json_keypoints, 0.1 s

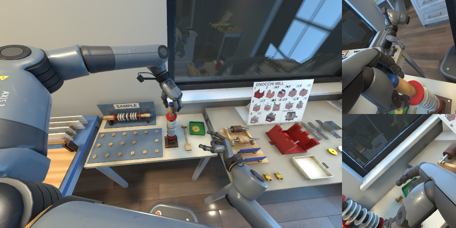R 433 -114 228, 43 84 -34, 86 -49 -13, 50, tips 16 1 123, 28 91 125, 6 44 74, -13 40 66. L 529 72 326, 0 1 -100, 51 86 1, 34, tips 17 -21 123, 26 -71 125, 6 -72 125, -13 -41 62. Head 8 47. Camera 129 13 716, 67 10 -73, 15 -99 0
{"right": {"points": [381.3, -214.7, 268.6, 402.7, -96.9, 232.8, 462.9, -131.3, 223.9], "thumb": [16.3, 1.0, 123.4], "index": [27.6, 91.2, 125.4], "middle": [5.6, 43.5, 74.5], "ring": [-13.1, 39.8, 66.2]}, "left": {"points": [528.0, 71.3, 445.8, 542.3, 95.4, 326.1, 514.8, 49.5, 325.6], "thumb": [17.0, -21.3, 123.5], "index": [25.7, -71.0, 124.6], "middle": [5.6, -71.5, 124.9], "ring": [-13.3, -40.9, 61.7]}, "head": [0.148, 0.822]}

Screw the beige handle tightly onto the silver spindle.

{"right": {"points": [380.9, -215.4, 268.4, 402.4, -97.6, 232.7, 462.7, -132.1, 223.7], "thumb": [16.5, 1.2, 123.4], "index": [27.6, 90.7, 125.3], "middle": [5.6, 43.6, 74.4], "ring": [-13.1, 39.8, 66.3]}, "left": {"points": [527.5, 71.0, 446.7, 529.7, 97.8, 326.8, 526.0, 44.8, 326.6], "thumb": [17.3, -22.4, 123.5], "index": [26.2, -71.3, 124.6], "middle": [5.6, -71.9, 124.8], "ring": [-13.3, -40.8, 66.0]}}
